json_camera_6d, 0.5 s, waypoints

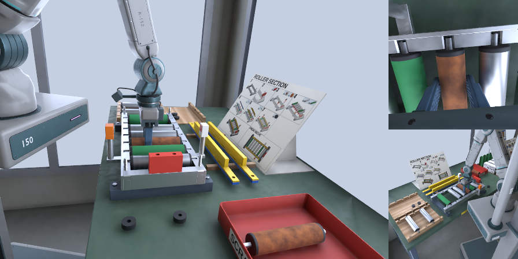R -145 41 741, -9 93 35, -27 -36 89, 39. Base. Camera 367, 9 -93 -34
{"arm": {"position": [-0.145, 0.041, 0.741], "rotation": [-0.959, 0.014, -0.282, -0.268, -0.358, 0.895], "gripper": 0.039}, "base": [0.000, 0.000, 0.000]}

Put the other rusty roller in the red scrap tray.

{"arm": {"position": [-0.121, -0.043, 0.697], "rotation": [-0.960, 0.021, -0.280, -0.268, -0.358, 0.894], "gripper": 0.029}, "base": [0.000, 0.000, 0.000]}
